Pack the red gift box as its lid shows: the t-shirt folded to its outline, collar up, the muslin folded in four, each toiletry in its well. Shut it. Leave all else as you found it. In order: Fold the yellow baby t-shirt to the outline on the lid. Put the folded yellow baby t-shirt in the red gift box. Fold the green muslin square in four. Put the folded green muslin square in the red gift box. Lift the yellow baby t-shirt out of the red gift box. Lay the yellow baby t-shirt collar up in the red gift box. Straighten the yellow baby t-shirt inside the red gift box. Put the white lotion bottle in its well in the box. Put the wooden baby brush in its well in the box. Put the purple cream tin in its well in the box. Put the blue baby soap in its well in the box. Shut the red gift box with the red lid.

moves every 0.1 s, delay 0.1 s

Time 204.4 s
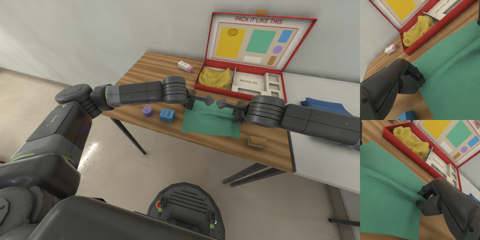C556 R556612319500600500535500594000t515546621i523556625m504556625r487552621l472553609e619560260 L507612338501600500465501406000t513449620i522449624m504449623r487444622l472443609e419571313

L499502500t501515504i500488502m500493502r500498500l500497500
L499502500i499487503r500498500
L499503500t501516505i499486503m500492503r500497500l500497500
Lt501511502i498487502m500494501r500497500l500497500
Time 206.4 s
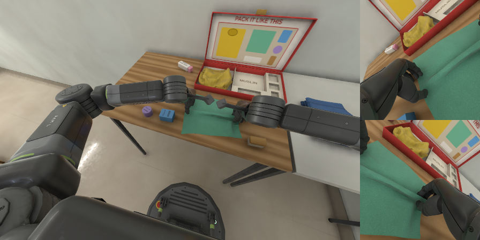C556 R556612319500600500535500594000t515546621i523556625m504556625r487552621l472553609e619560260 L508612338501600500465500406035t515477624i521427625m504426625r487431622l472429609e419571313

Lt501486496i500508499r500502500l501502500
Lt500500502i500501501m500502501r500503500l501503500
Lt499509505r500504500l500504500
Lt499509504i500498501m500501501r500505500l500505500
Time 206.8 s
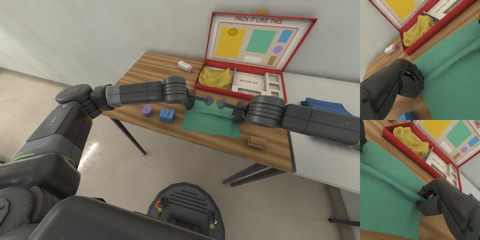C556 R556612319500600500535500594000t515546621i523556625m504556625r487552621l472553609e619560260 L507613338500600500465501406002t517454618i521441623m504433623r487433622l473431609e419571312

Lt499507503i500498501m500501501r500504500
Lt499505502i500497501r500503500l500503500
Lt499504501
Li500498501r500502500l500502500
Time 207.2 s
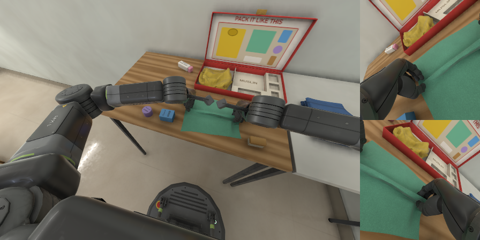C556 R556612319500600500535500594000t515546621i523556625m504556625r487552621l472553609e619560260 L508612338501600501465501406012t516464623i521438624m504434624r487439622l472437609e419571313

Lt500504501
hold
Lt500503501i500498501
hold
L499500499t500503501
L499497499
L499495499501500500500m500500501
L500494500503499499500
